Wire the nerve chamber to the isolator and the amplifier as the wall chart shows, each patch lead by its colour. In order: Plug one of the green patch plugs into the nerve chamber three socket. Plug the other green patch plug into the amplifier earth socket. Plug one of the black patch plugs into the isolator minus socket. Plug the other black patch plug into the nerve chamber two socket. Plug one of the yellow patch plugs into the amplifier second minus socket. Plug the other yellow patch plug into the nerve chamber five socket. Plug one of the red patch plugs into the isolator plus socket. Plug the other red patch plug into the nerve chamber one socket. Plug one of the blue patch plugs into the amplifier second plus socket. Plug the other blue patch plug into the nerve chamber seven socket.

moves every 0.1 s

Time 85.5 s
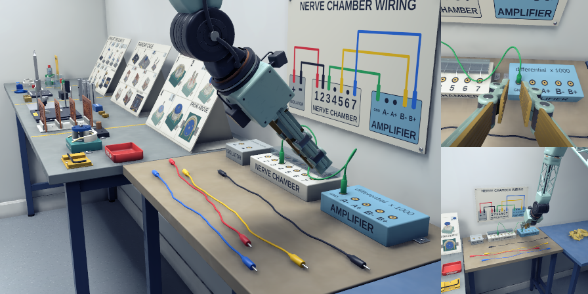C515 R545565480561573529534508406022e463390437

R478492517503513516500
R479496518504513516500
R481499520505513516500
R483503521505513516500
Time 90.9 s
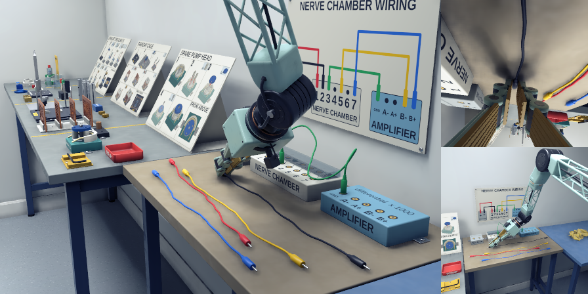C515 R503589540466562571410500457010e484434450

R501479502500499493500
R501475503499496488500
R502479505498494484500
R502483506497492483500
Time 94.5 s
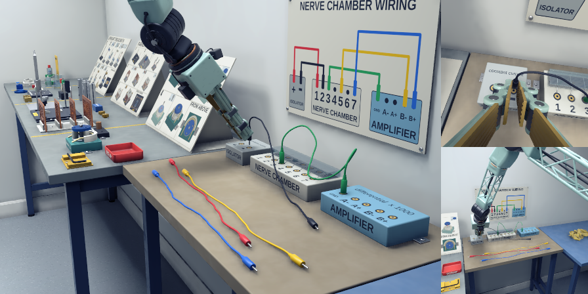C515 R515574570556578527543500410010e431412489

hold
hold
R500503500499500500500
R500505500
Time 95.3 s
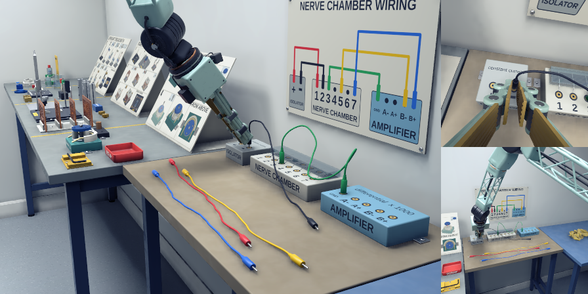C515 R515577570556579526543499410010e431414490

R500511500
R500513500
R500513500
R500515500
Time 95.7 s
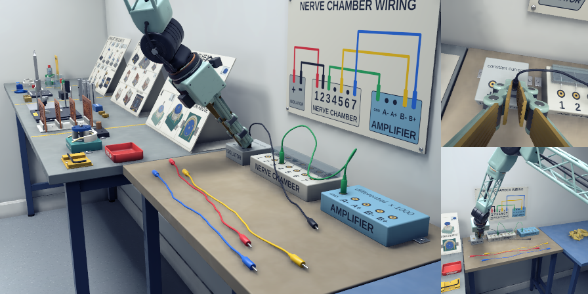C515 R515579570557578526543499410010e431416491

R500512500
R500511500
R500507499
R500502499
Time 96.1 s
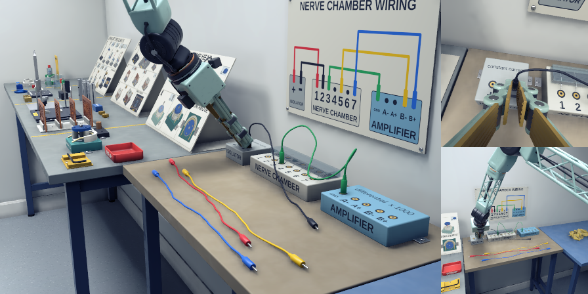C515 R515579570557578526543499410010e431416492

R500500499
R500499500
hold
hold
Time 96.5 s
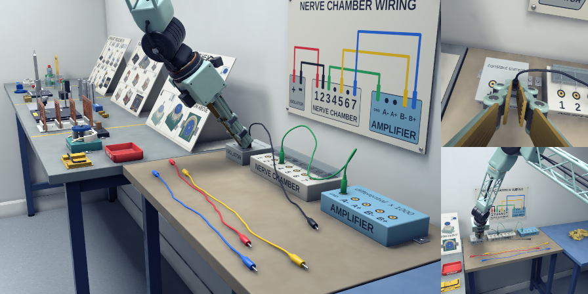C515 R515579570556579526544499410010e432415491

R500499500500500500512
hold
hold
hold
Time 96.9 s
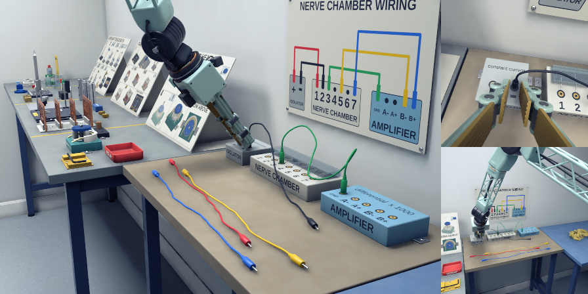C515 R515578570556579526544499410022e432415491

hold
hold
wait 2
R492489496
R484477490499498501500
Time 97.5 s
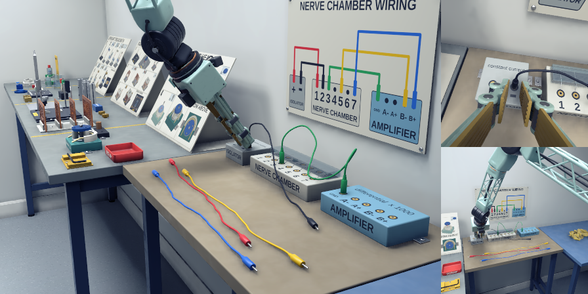C515 R515578570556579526544499410022e431414490

R479465481499494503500
R481465473499490505500
R491473466498486508500
R500483462498484511500
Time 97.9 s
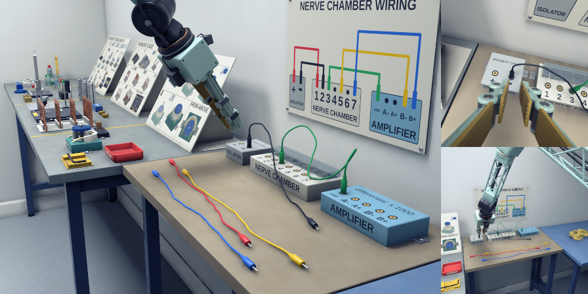C515 R507564560548581532555500416022e429397479

R509496462497484512500
R512501463497484512500
R514503464496484511500
R517506461495483511500
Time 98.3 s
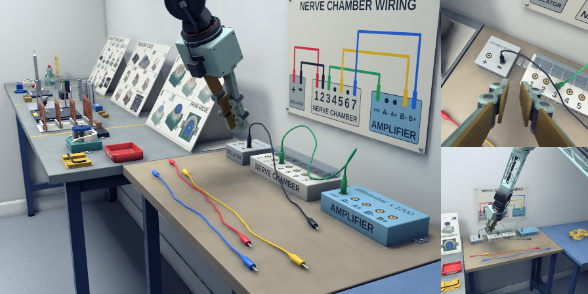C515 R511562546528588537572506431022e441391464

R518505460493483510500
R519504462492483510500
R517504467491483508500
R517504468489483507500
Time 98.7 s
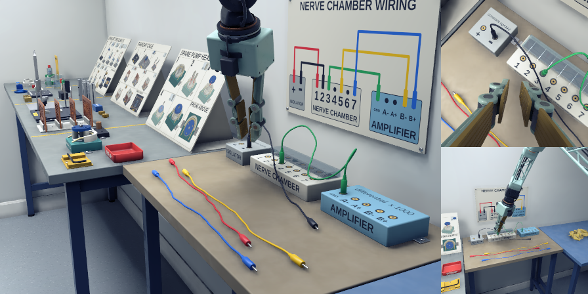C515 R517564532510594534584510447022e454393454

R516504470488484505500
R516503472487485504500
R514503473486485502500
R514503475484485501500
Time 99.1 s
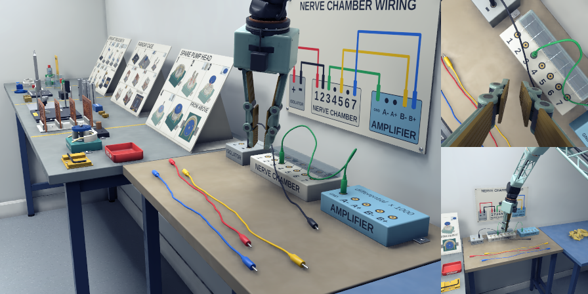C515 R524565518496599516594509468022e461399452

R513503478484486501500
R512503479483488500500
R511505480482488499500
R510504482482488499500
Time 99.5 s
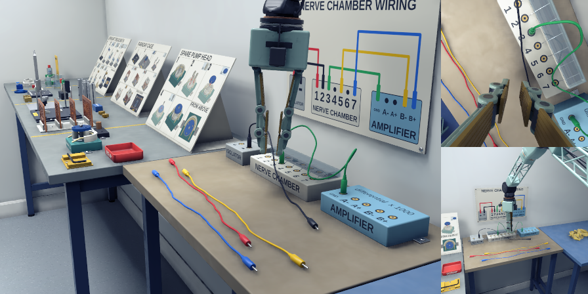C515 R529566510494600496598506483022e463407457

R510506484481489498500
R509507484481490498500
R507508485480490497500
R507509486480490497500
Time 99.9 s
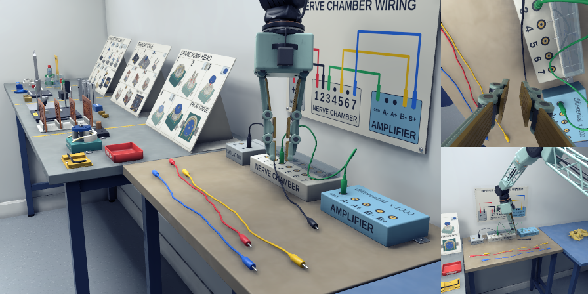C515 R533568501497595468600502499022e464418465

R507510487480491496500
R506510488480492496500
R506512489479492496500
R506513489479492496500
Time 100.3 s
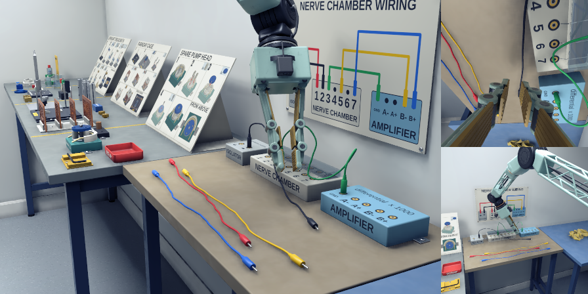C515 R536572495505583445599500510022e463432475

R506516485479493496500
R507519481480494495500
R508521480485496496500
R507518481490499498500
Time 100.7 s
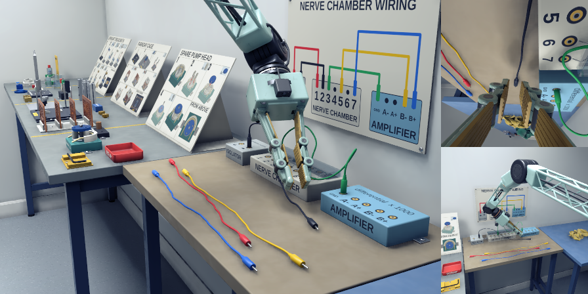C515 R539579488513566426598500518022e463450483

R505511487
R502506495
hold
hold
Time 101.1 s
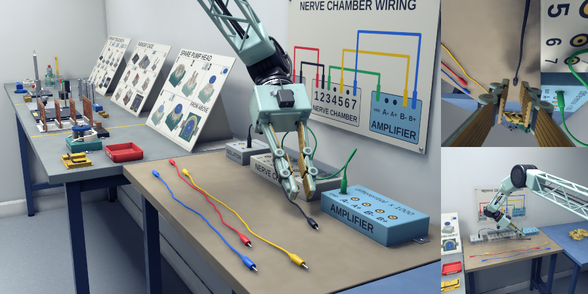C515 R540582484513563424599500517022e465454483

R501503493500499500500
R503505485
R505508478500498500500
R506510476500498500500
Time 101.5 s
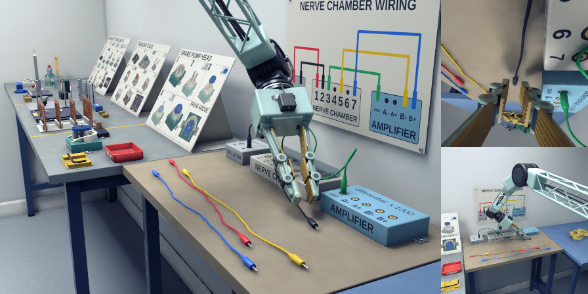C515 R542584479515563424598500519022e466452481

R505512478500498500500
R504513484
R502510490
R501507494
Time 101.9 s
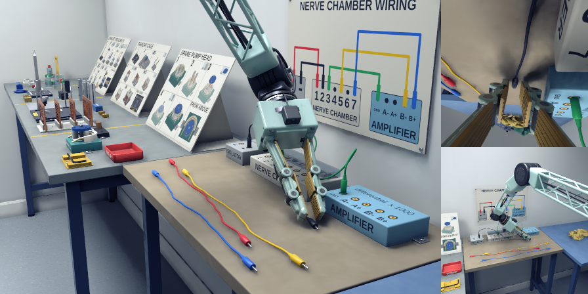C515 R543588472516563424598500520022e469452478

hold
hold
R500500500500500500478
hold
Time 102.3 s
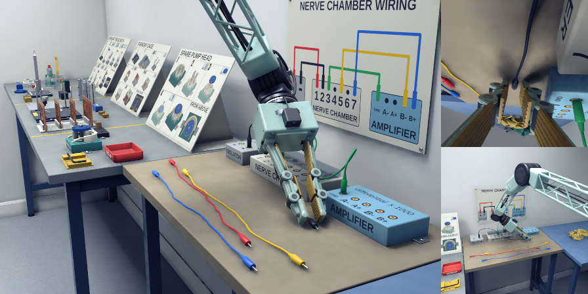C515 R543589471516563424598500521020e469452478

hold
hold
hold
hold
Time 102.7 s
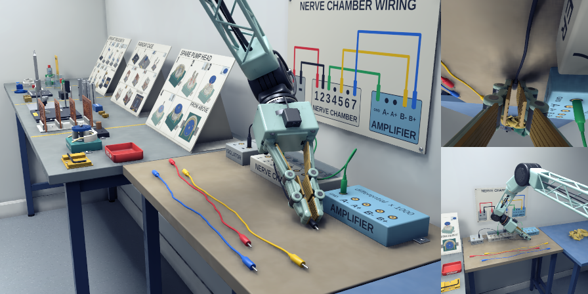C515 R543589471516563424598500521010e469453478

R499487503501500500500
R499474507504500499500
R498465513510502499500
R498467517516505499500
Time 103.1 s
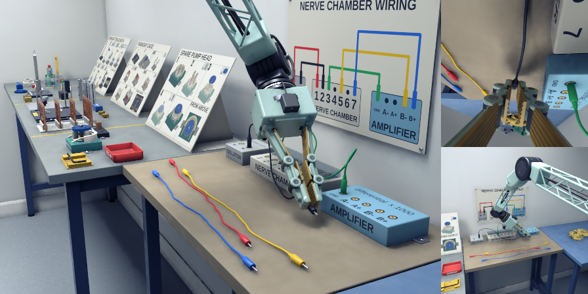C515 R543581474517567428598497521010e467442476

R499473518518507500500
R500478516519508500500
R500482514519508500500
R499481513520508500500
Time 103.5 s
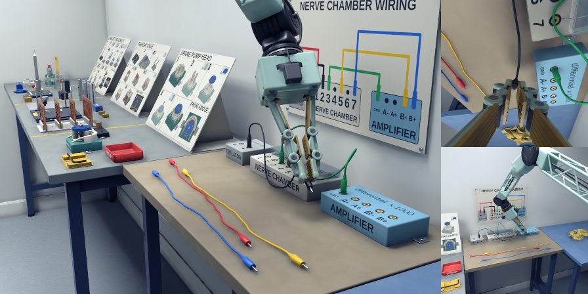C515 R542571481513582445599491509010e465424468

R499481514520509500500
R500481514520509500500
R499482514519509500500
R498483513519510499500
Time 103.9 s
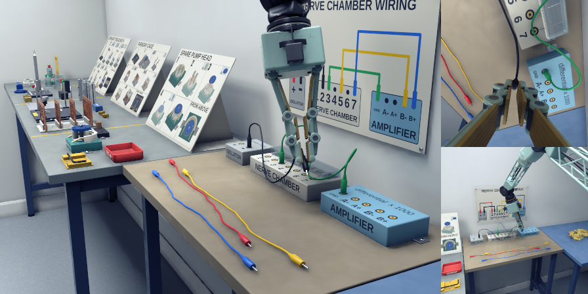C515 R542564487509594466599489495010e464409458

R498484514519510498500
R499485516518510498500
R498487518518511499500
R497490518518511499500
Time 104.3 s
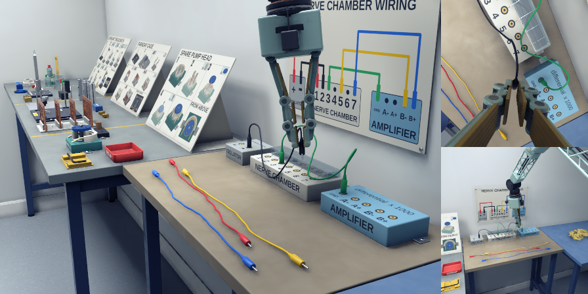C515 R541557493510599489597488478010e461397449

R496492519517511498500
R496494521517512497500
R496497523516512497500
R495499524516512498500
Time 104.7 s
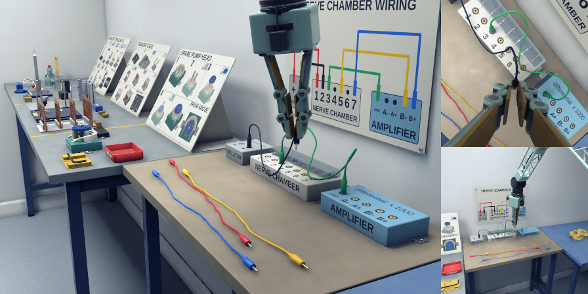C515 R539555502514599509591491460010e458390444

R494499525516513497500
R494500526515514496500
R493500528514514495500
R492500529513514495500
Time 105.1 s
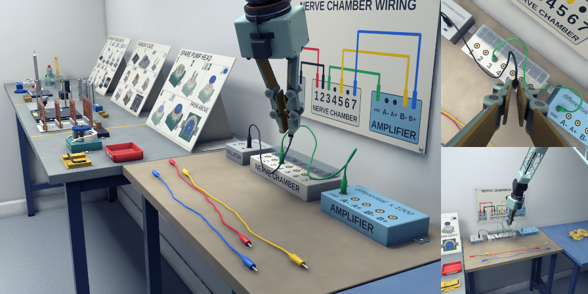C515 R537555513523594525581496441010e455387445

R491500531512514494500
R491500533512515494500
R490500534511515493500
R490502535510515492500
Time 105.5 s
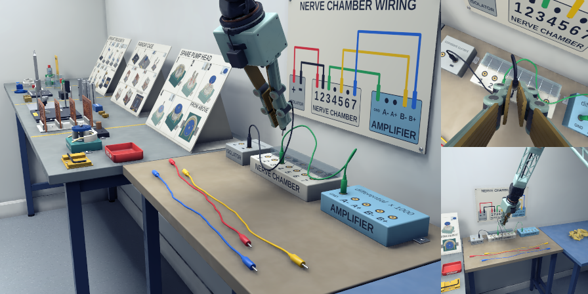C515 R534555524535588533568500427010e449387451

R490507538508515491500
R489517534506516491500
R492531526503514491500
R494541517502511493500
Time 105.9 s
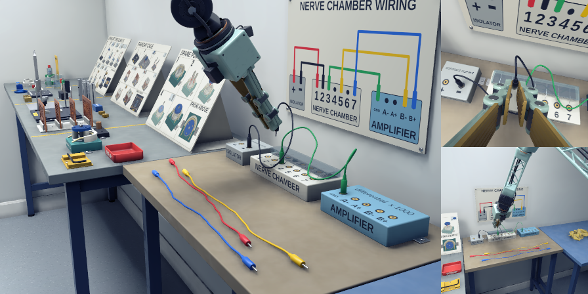C515 R530559538551580532551502414010e443394467

R497539508500507497500
R499529503
R499514501
R500506501
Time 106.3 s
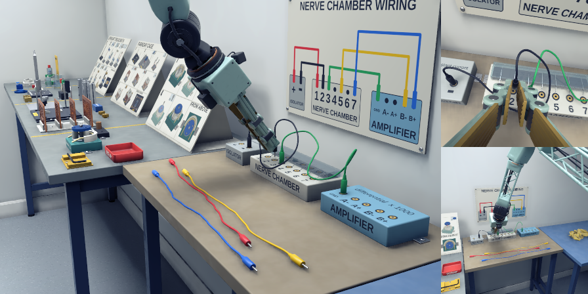C515 R529573541558577527543499410010e444405475

hold
hold
R500502500
R500504500
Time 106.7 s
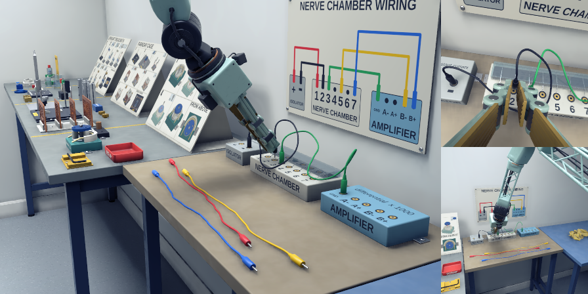C515 R529574541557578527543500410010e444405475

R500506500
R500507500
R500508500
R500509500
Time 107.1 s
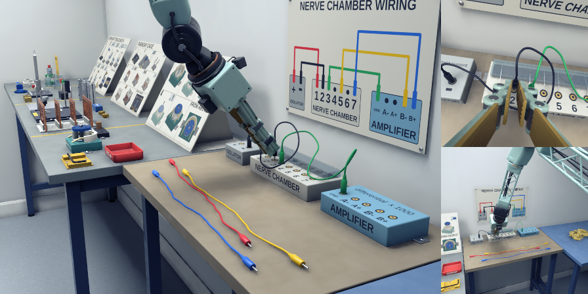C515 R529576541557577527543500410010e445407476

R500511500
R500512500
R501514500
R501515500
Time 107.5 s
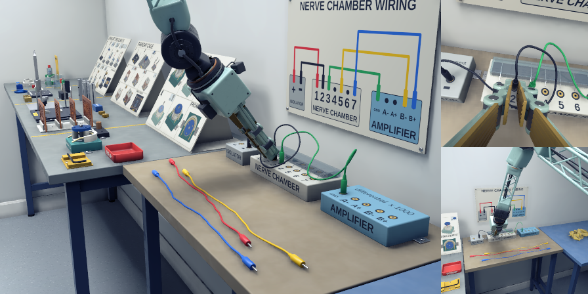C515 R529579541558577528543500410010e445409477

hold
hold
R500507500
R500502500
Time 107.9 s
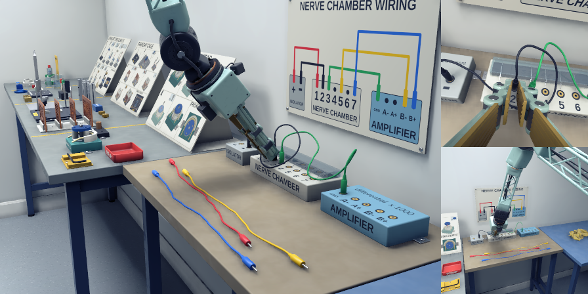C515 R529579541559576528543500410010e445409477

R500500500
R500499500
hold
hold
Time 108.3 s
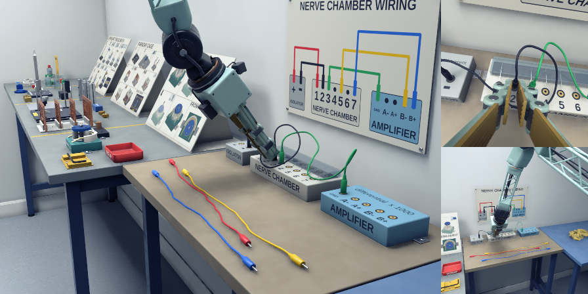C515 R529579541557577528544500410010e446409476

hold
R500499500501500500511
R500499500501499500500
hold
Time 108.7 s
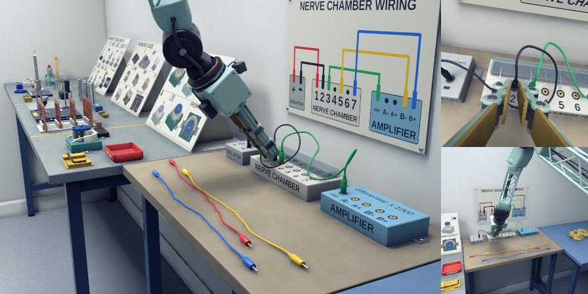C515 R529578541557577527544500410019e445408476

R500500500
hold
hold
R492489496
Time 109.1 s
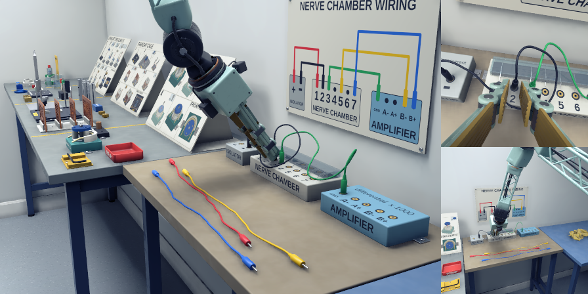C515 R529578541557578527544500410022e445408476

R484478491499499500500
R477466482498495502500
R477466474497492505500
R483473465495488507500
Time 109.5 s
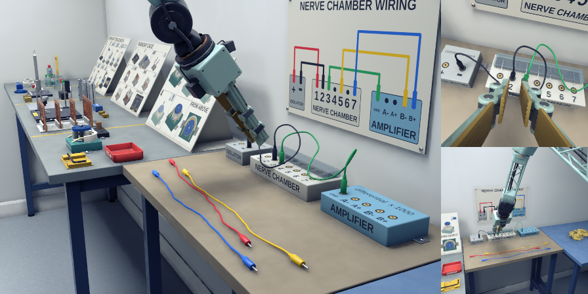C515 R520565533552580530551499414022e440395469

R489482461492485509500
R498495458490484510500
R501500457490484510500
R503503458489484509500
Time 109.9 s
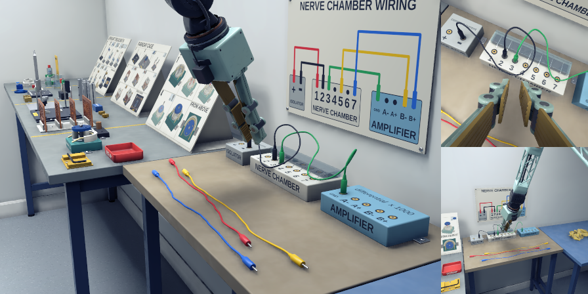C515 R518562517536589529569496428022e444385454

R504506459488484508500
R504506460488484507500
R504505460487485506500
R505504463486486505500
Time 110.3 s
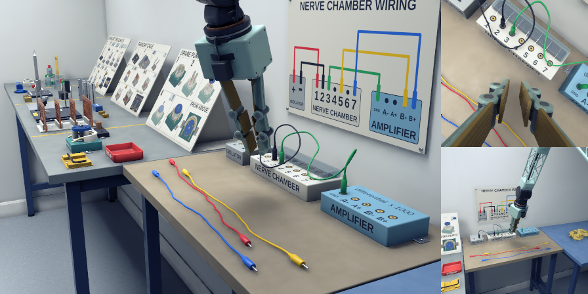C515 R520564501522595521584492446022e450383445

R504503465485486504500
R504504468484486503500
R505504470484487503500
R504504471484487502500
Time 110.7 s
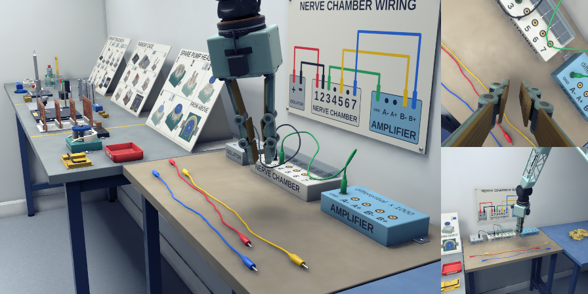C515 R521565489516599507592488464022e454385443

R504503473483487501500
R502503474483487500500
R503504476483488500500
R502505476482488500500
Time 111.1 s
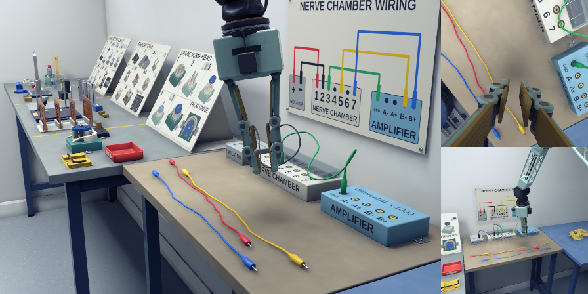C515 R522566477514598486598484487022e455387446

R502505478482488500500
R502506480482488500500
R502508480482488500500
R501509482482488499500
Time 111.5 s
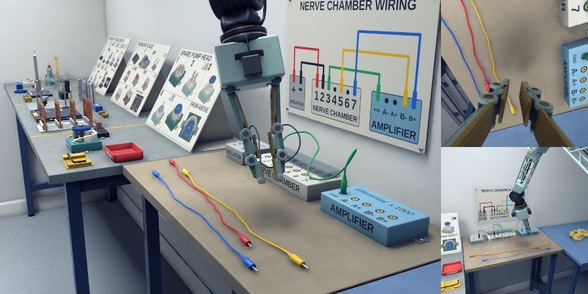C515 R523569468517593466598485509022e455393452

R501509482481489499500
R501510483481489499500
R501511484482488499500
R500512484482488498500
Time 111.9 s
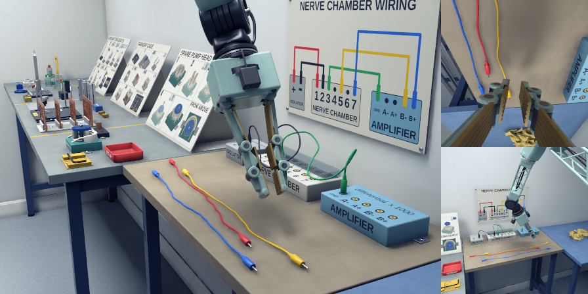C515 R523572461524582449595489528022e456402460

R500513484482489498500
R500517481482490499500
R500520477483491500500
R500519477487495501500
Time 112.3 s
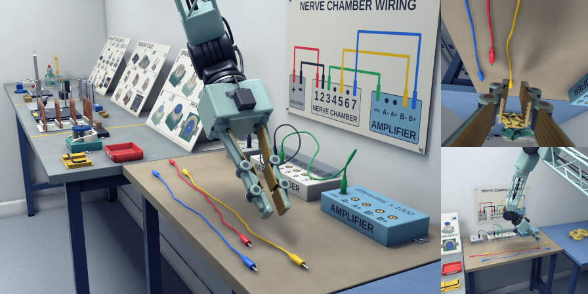C515 R523579452532569435591498542022e457414469

R500515480492498501500
R500509488
hold
hold
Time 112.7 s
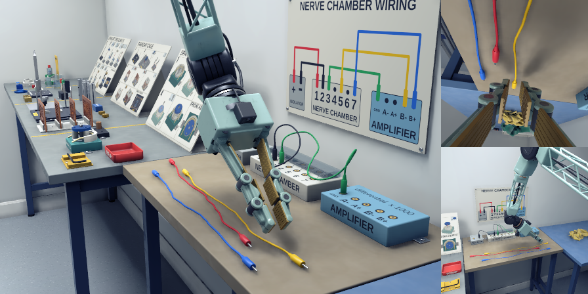C515 R523582448532566432591500543022e460419470

R500500500
R501501498
R504502493
R507504486
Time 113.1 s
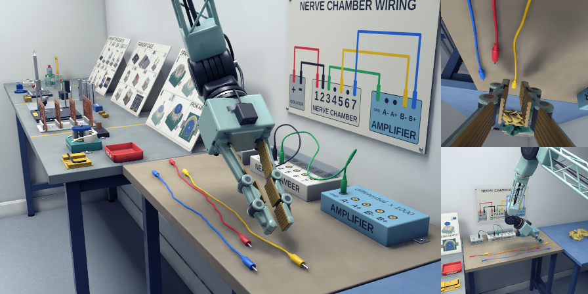C515 R524583446532566432591500542022e461420470

R511507478500499500500
R513509475
R511511478
R508511483500499500500
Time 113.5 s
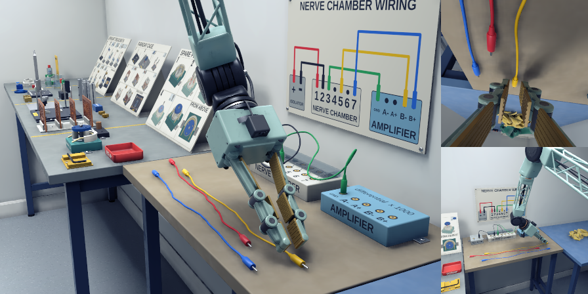C515 R529587437532566432590501543022e466421465

R505510489
R503508494
hold
hold
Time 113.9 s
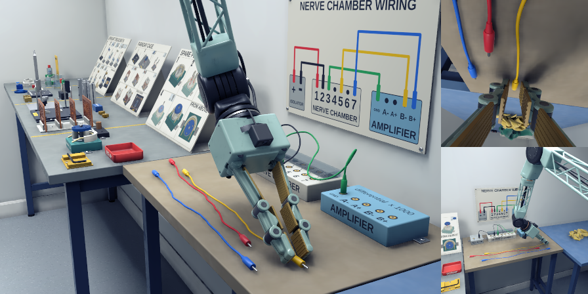C515 R530589435533566432590500544022e469424464

R500500500
R500500500500500500478
hold
R500500500
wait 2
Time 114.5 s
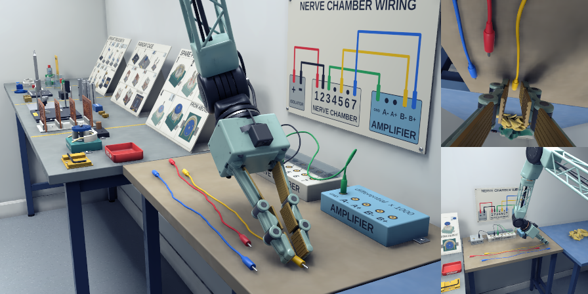C515 R530589435533566432590500544021e469424464

hold
hold
hold
hold
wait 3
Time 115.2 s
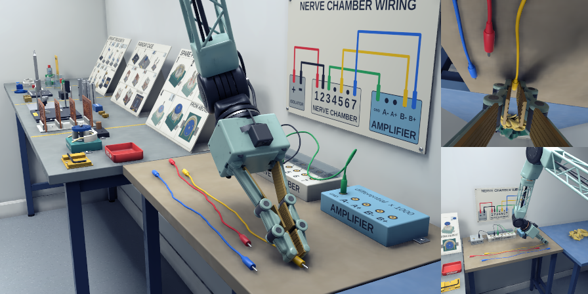C515 R530589435533566432590500544010e469424464

R502487502503501499500
R505475503506503497500
R508470505511506497500
R510475505515509497500
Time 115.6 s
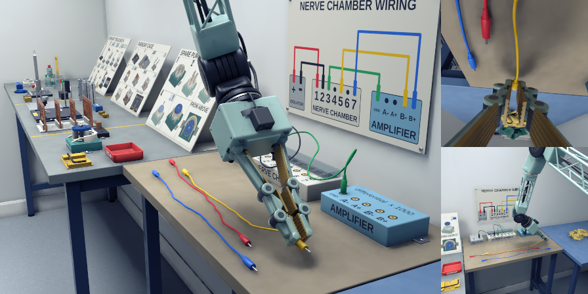C515 R531581436533570437591493540010e466414459

R511480505517511497500
R511482505518511497500
R512484505518511497500
R512485506518511497500
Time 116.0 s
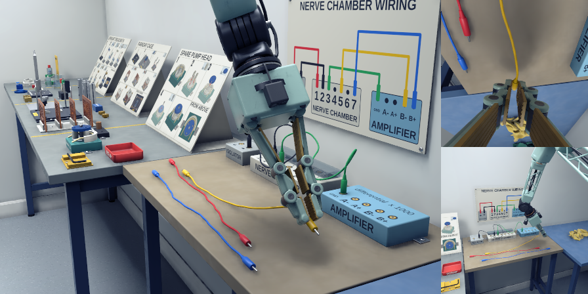C515 R536574438528582450596481522010e466401447

R512485506518511496500
R512485505518511496500
R511486505518511496500
R512486505518511496500
